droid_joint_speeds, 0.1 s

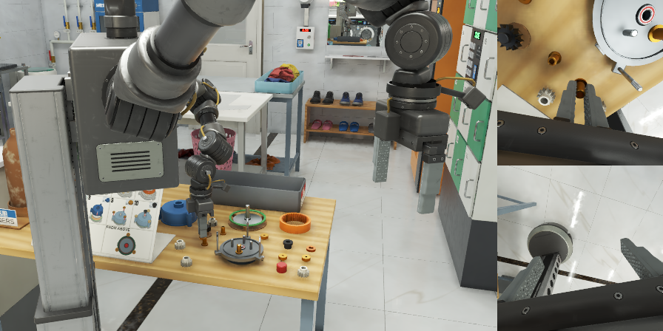R joints -19 131 19 112 -69 33 132, 415 -478 505, 0 0 -100, 0 -100 0, 110. L joints 60 48 -118 126 -56 -45 -16, 253 296 73, 0 -1 -100, 8 -100 1, 13. Torso joints 893. Base. Camera 30 -1045 765, 25 91 -33, 96 -26 1

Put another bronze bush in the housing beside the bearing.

[0.00, 0.00, 0.00, 0.01, 0.00, 0.00, 0.01, 0.00, 0.49, -0.25, 0.10, 0.17, -0.52, 0.43, 0.94, 1.00, 0.000, 0.000, 0.000, 0.00]
